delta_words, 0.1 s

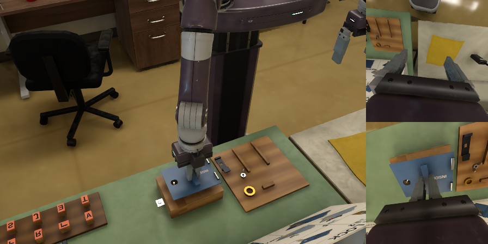R 11 729 548, 1 100 1, 92 -1 38, 13. L 454 494 763, 0 100 0, 95 0 30, 94. Base. Camera 818, -1 70 72, 100 2 0

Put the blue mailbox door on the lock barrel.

R left 1 down 3 tipaway 0 close 13 L right 0 B500500500
